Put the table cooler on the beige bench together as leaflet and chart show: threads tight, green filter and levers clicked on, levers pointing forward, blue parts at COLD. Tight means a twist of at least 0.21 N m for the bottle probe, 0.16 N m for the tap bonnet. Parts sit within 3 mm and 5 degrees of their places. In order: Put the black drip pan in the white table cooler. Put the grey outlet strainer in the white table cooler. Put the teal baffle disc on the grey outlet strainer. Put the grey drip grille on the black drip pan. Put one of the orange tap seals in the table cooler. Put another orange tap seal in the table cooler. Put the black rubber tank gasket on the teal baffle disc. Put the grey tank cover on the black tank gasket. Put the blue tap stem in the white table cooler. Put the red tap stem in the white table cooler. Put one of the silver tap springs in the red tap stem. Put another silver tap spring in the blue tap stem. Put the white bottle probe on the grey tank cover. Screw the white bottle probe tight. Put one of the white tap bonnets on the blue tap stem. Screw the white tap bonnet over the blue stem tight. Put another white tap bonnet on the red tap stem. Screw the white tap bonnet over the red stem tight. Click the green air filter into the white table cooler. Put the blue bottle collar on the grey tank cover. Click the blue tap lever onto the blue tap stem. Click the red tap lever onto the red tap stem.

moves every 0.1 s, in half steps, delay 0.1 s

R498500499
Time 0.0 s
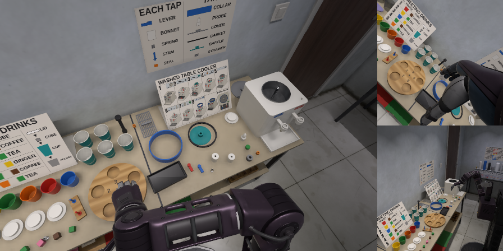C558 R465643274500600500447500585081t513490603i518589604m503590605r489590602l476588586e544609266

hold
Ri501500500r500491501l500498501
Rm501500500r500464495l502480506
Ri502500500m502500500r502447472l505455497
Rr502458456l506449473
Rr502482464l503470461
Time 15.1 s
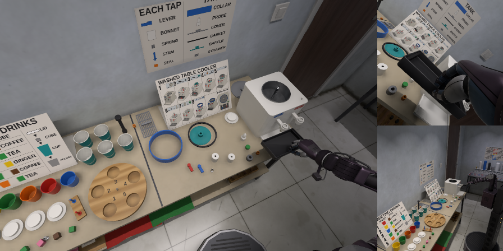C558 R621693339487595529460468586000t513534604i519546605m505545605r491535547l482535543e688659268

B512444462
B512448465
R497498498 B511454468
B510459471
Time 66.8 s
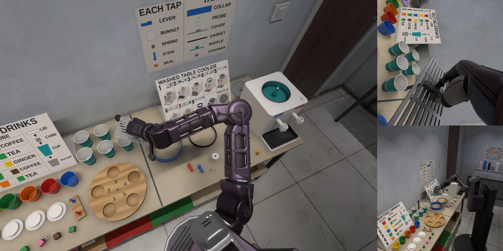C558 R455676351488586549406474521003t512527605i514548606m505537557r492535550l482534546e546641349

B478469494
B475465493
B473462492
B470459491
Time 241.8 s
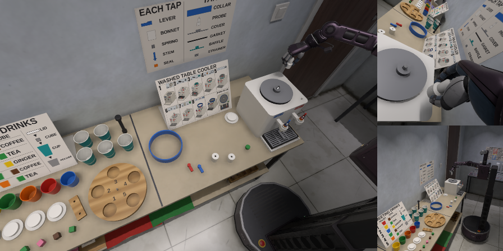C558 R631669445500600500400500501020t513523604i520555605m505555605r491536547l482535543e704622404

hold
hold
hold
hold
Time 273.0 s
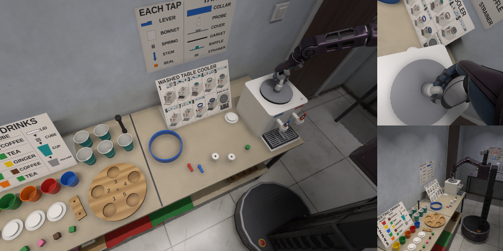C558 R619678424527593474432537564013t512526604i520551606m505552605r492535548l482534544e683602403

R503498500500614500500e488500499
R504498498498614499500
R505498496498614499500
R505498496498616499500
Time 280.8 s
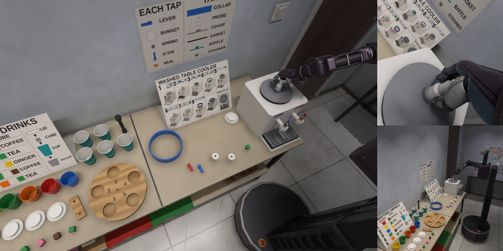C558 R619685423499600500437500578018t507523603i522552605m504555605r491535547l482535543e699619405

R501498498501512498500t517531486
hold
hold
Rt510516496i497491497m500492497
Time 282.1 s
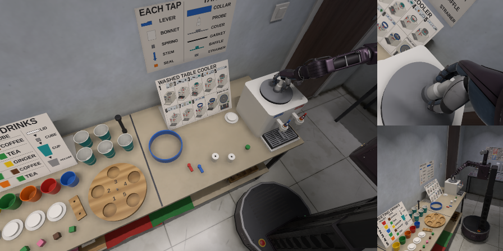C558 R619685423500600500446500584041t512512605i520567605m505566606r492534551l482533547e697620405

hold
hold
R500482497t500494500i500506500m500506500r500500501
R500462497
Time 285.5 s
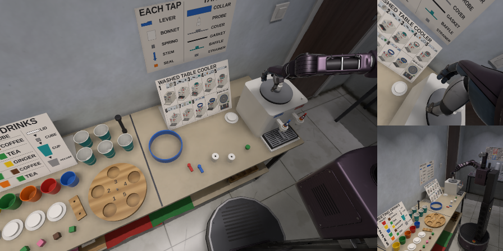C558 R592661402500600500467500594052t512507605i520572605m505572606r492534555l482532550e664606364

B498519490
B499508496
hold
hold
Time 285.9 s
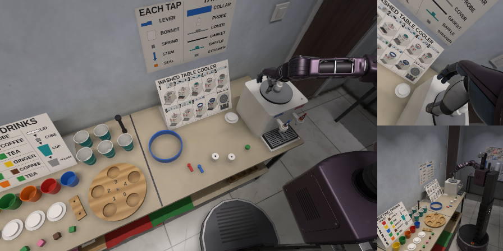C558 R586661399500600500471500596052t512507605i520572605m505572606r492534555l482532550e659606360

hold
hold
hold
R473532472500486500500
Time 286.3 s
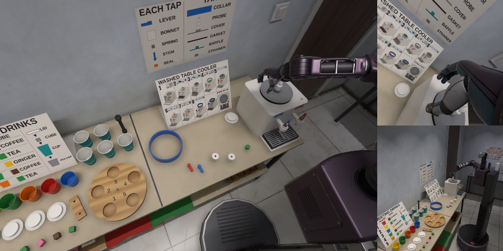C558 R587661400500600500471500596052t512507605i520572605m505572606r492534555l482532550e659606360

R452566448500472500500
R438584433500466500500
R434584432500466500500
R435584433500464500500
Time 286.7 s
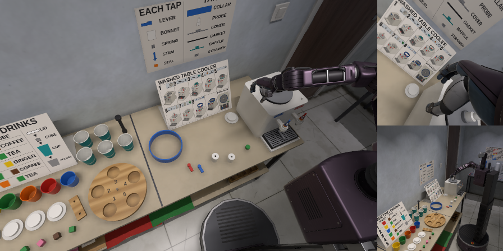C558 R579671392500600500457500590052t512507605i520572605m505572606r492534555l482532550e655612362

R438584433500466500500
R440584434502466501500e451552508
R438584433502466501500e451552505
R437582434500466500500e446554502
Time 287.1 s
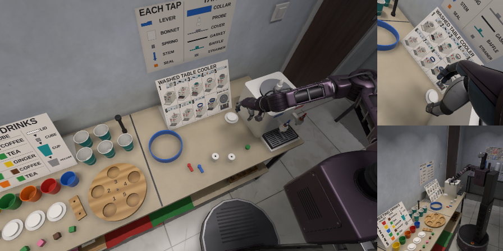C558 R567689378501600500436500577052t512507605i520572605m505572606r492534555l482532550e646623364

R437584434500464500500e442562496
R439584435500466500500e443560492
R440584434499466502500
R438582433499466502500
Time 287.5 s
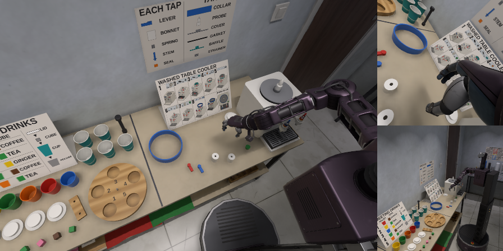C558 R554706366501600500419500559052t512507605i520572605m505572606r492534555l482532550e634635364

R440582437500468500500
R455578453502476501500
R475568471502484501500
R490542487
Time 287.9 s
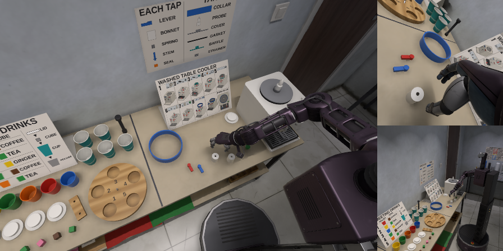C558 R543723354500600500408500540052t512507605i520572605m505572606r492534555l482532550e622648359

R498516496
hold
hold
hold
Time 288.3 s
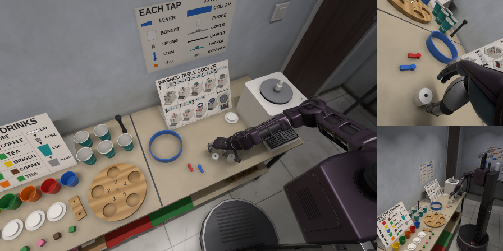C558 R542729352500600500407500537052t512507605i520572605m505572606r492534555l482532550e621652357

hold
hold
R500500500
hold
R500500500
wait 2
R497522500
R496546502498500499500
R497558500
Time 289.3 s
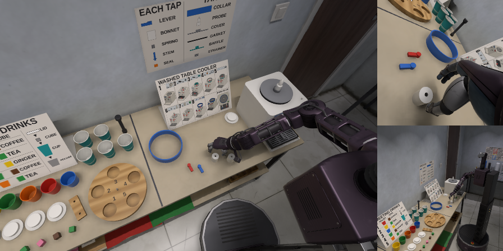C558 R542732353500600500407500537052t512507605i520572605m505572606r492534555l482532550e621653357

R498554499
R500542497
R500526497
R501512498
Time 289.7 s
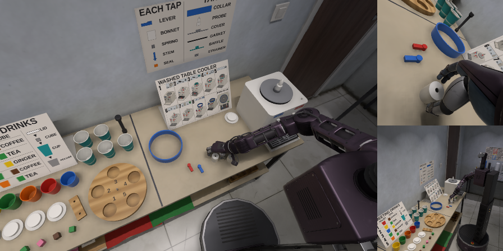C558 R541741353501600499407501537052t512507605i520572605m505572606r492534555l482532550e619660353

R500504500
hold
R498500499
hold
Rt501506500i500495500m500495500
hold
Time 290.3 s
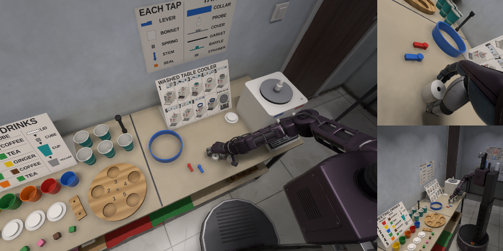C558 R541743353500600500407501537051t512507605i520572605m505571606r492534555l482532550e618661352

Ri500495500m500495500
Rt500504500i500495500m500494500
Rt500504500i500495500m500494500
Rt500504500i500495500m500494500
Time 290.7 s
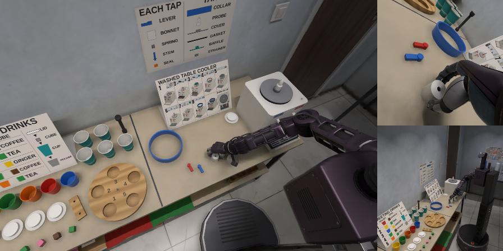C558 R541743353500600500407501537038t513514605i520565605m505564606r492534555l482532550e618661352

Rt500504500i500495500m500494500
Rt500501500i500495500m500494500
Ri500499500m500498499
Rt500510498i500498499m500496498r500500499
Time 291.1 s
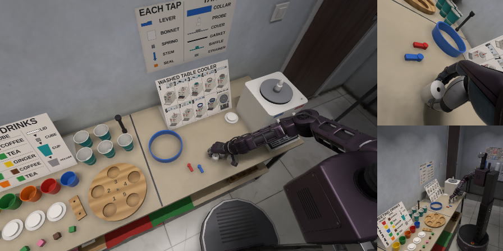C558 R541742353500600500407501537032t513515605i520560605m505559606r492534555l482532550e618661352

Rt501519496i499495499m500493497r500500497l500500498
Rt502523494i499491498m499490496
Rt501518496i499492498m499491497l501500498
Rt501513497i499493498m500493497r500500498l501501498
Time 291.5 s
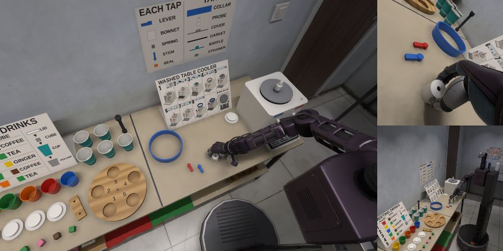C558 R541743353500600500407501537029t513518604i520560605m505559605r492534553l482532548e618661352

Rr500500498
Rm500493498r500500498l500500498
Rt500514497r500500498l500500498
R498498499
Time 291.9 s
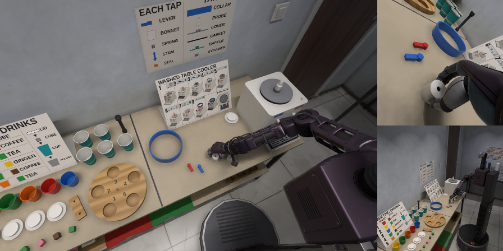C558 R541743353500600500407501537029t513517604i520560605m505559605r492534551l482533546e618661352

R498486499r500500498l500501498
R501472498
R513452503500494500500
R530434507500488500500r500501499l500501499e543454533
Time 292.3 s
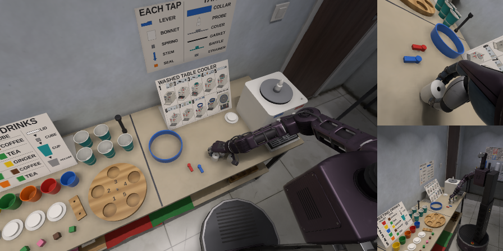C558 R542739353500600500407500537029t513517604i520560605m505559605r492534549l482534543e619659353

R558424519500476500500t500515497e563428543
R583424526500466500500t501517496i499492499m500492497e569396548
R598424530500460500500t501519495i499491498m500491497r500501499e564370544
R601424529498458499500t501520495m500490497
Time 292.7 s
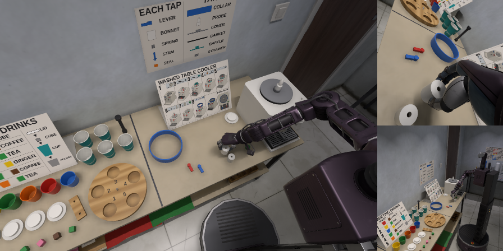C558 R555724357500600501402500519029t513518604i520560605m505559605r492535548l482535543e630645361

R598424530498458499500
R594426529498462499500r499501500
R569444522500474500500
R541466512498482499500e504442495
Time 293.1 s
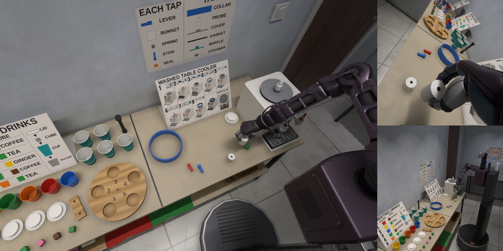C558 R572711362499600500400499494029t513518604i520560605m505559605r492536547l482535543e639617365

R527480508498488499500e514472495
R526482505498488496500t501517496i499492498m500492497e521482496
R528480506500490497500t500514497i499494499m500493498
R524482505500490497500
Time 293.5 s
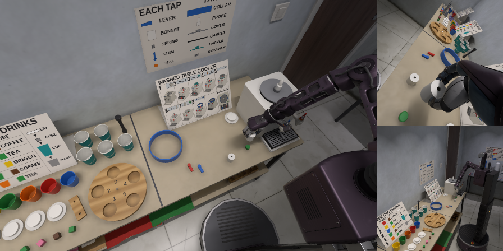C558 R580704365500600500401500483029t513518604i520560605m506559605r491536547l482535543e642609364

R522482507501490498500
R522480507501490498500
R543464513500482500500
R571444519500470500500e571470476
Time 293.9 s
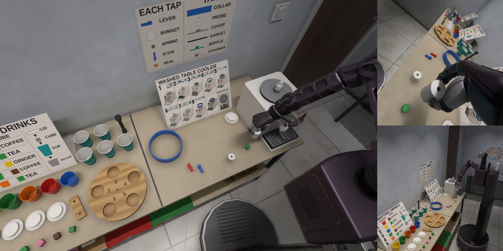C558 R586701366500600500403500476029t513518604i519560605m506559606r491536547l482535543e646605363

R592428528500462500500t501515496i500492498m499492497e595480467
R601422529498458499500t501518496m499491497e602498462
R600424531498458499500t501520495i499490498m500490496e596512460
R600428531498458499500e582524462
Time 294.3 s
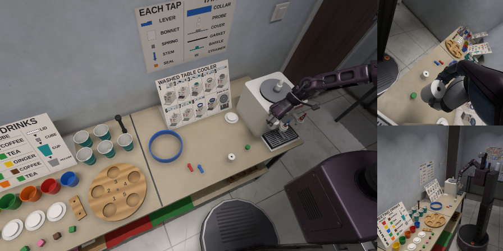C558 R604686372500600500413500452029t513518604i520560605m505559605r491536547l482535543e663601357

R595444530500456497500e560530471
R588470527500456497500
R561506519500466497500
R527540508500482500500
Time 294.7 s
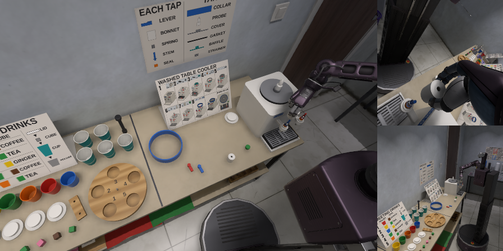C558 R623677378500600500430500428029t513518604i520560605m506558605r491536547l482535543e676606351

R503544500t502519495i499491498m499491497
Rt501514497i499494499m499494498
hold
hold
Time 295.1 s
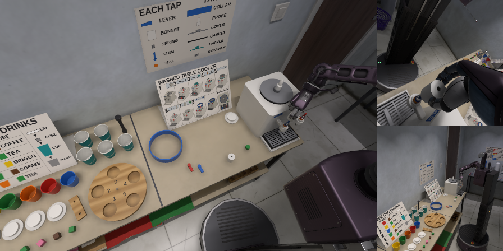C558 R625684379500600500434500425029t513518604i520560605m505559605r491536547l482535543e675611353

Ri499493498m500493498
hold
hold
R497498498
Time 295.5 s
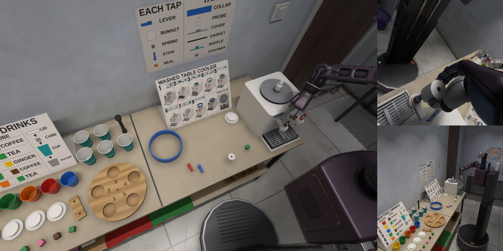C558 R625684379500600500434500425029t513518604i520560605m505559605r491536547l482535543e675610353

hold
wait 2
R497506498498500499500
R497512500497500498500
R497514500
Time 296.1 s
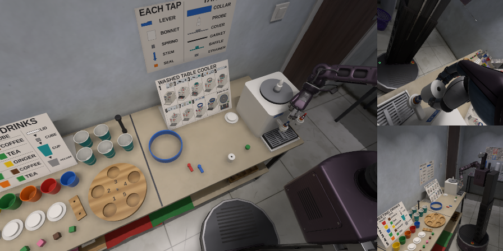C558 R625684379500600500434500425029t513518604i520560605m505559605r491536547l482535543e675611353

R497512500
R498512499
R500514497
R500522497
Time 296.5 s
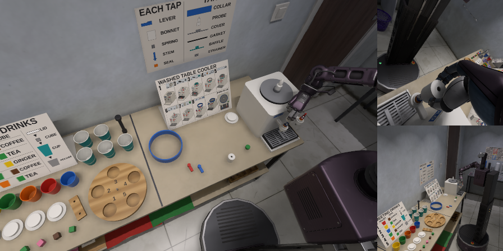C558 R625687379501600499434500425029t513518604i520560605m505559605r491536547l482535543e674612354

R498534499
R497546498
R497550498
R498538499
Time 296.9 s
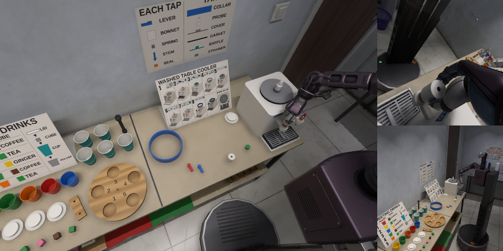C558 R625695379501600499434500425029t513518604i520560605m505559605r491536547l482535543e672616355

R498522499
R500512497501500498500
R498510496
hold
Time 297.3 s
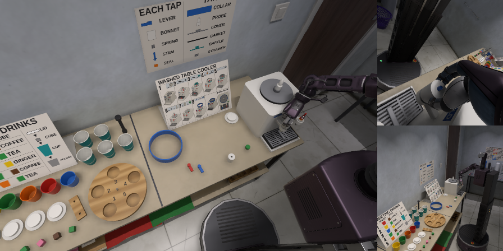C558 R625700379501600499434500425029t513518604i520560605m505559605r491536547l482535543e671620356

Rt500515497
Rt500517496i499492499m500493498
Rt501520495i499491498m500492497
Rt501521494m500491497
R498504499500524500500
R498504499500568500500e554508466
R501504498500602500500
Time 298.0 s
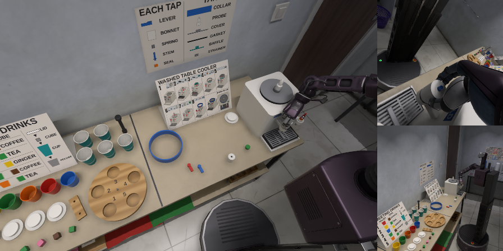C558 R625700379501600499433500426029t512518604i520559605m505558605r491536547l482535543e672620355

R501504498500614500500
R500502497499608502500
R500504497500596500500e552498454
R498504499500584500500
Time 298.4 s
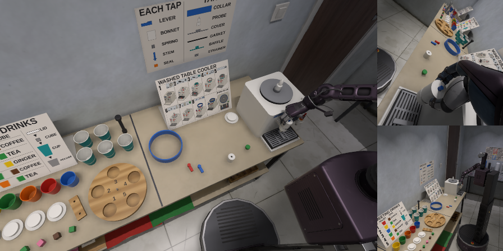C558 R625700379501600498400501493028t511518604i520559605m505559605r491536547l482535543e685618346

R500504500502574501500e506464492
R500502500500554503500e491456506
R498502499498528503500t503520495i499490498
hold
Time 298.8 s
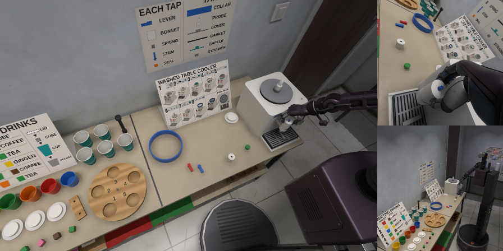C558 R625700379500600499409500542028t511518604i520559605m505559605r491536547l482535543e687612343

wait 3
Rt502513497i499494498m500494498
Rt501503500i500499500m500499500
Rt500499500i500502500m500502500
Rt500497500i500504500m500504500
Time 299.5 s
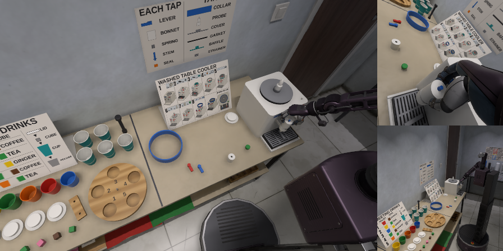C558 R625700379499600498411500546030t512517604i520560605m505559605r491536547l482535543e687611343

Rt500494500i500507500m500507500r500500501l500500501
Rt501491500i500509500m500509500r500498503l500499502
Rt501494500i500506500r500499503l501498503
Rt501498500r500499505l501499504
